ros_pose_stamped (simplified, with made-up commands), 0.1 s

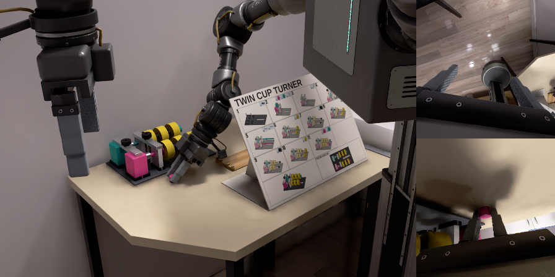R 452 -323 16, 64 19 -75, -28 96 0, 23. L 561 333 439, 0 0 -100, 0 -100 0, 110. Camera 466 846 668, -9 -90 -42, -99 12 -4
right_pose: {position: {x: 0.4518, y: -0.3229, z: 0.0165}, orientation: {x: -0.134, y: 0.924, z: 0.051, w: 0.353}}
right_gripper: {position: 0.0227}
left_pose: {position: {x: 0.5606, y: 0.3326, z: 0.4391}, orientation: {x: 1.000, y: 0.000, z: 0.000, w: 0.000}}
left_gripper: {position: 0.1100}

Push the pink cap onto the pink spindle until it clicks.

right_pose: {position: {x: 0.4503, y: -0.3240, z: 0.0243}, orientation: {x: -0.140, y: 0.923, z: 0.049, w: 0.355}}
right_gripper: {position: 0.0001}
left_pose: {position: {x: 0.5607, y: 0.3325, z: 0.4391}, orientation: {x: 1.000, y: 0.001, z: 0.000, w: 0.000}}
